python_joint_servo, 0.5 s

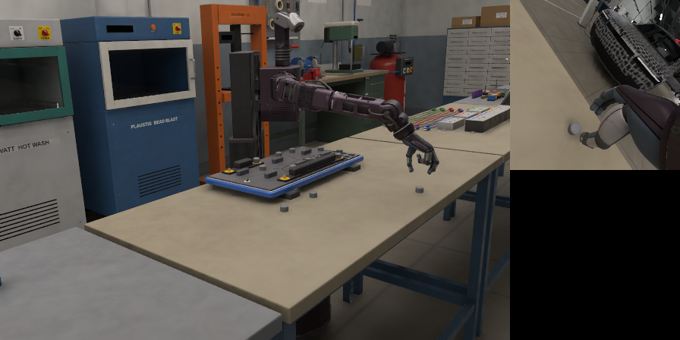R joints 90 70 -101 55 101 -45 -9, 538 -550 73, 0 0 -100, 98 -17 0, 40, tips 13 13 104, 20 65 105, 5 65 105, -8 34 55, -18 33 50. Torso joints 630. Base. Camera 310 -2027 468, -18 95 -26, 98 18 -3
arm.servo_j([1.579, 1.229, -1.756, 0.952, 1.767, -0.788, -0.152])
arm.gripper.move(0.040)
arm.move_thumb(0.013, 0.013, 0.104)
arm.move_index(0.020, 0.065, 0.105)
arm.move_middle(0.005, 0.065, 0.105)
arm.move_ring(-0.008, 0.034, 0.055)
arm.move_little(-0.018, 0.033, 0.050)
torso.move(0.630)
base.move(0.000, 0.000, 0.000)

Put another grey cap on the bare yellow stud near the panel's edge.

arm.servo_j([1.501, 1.212, -1.746, 0.926, 1.806, -0.727, -0.181])
arm.gripper.move(0.034)
arm.move_thumb(0.013, 0.017, 0.104)
arm.move_index(0.020, 0.063, 0.105)
arm.move_middle(0.005, 0.064, 0.105)
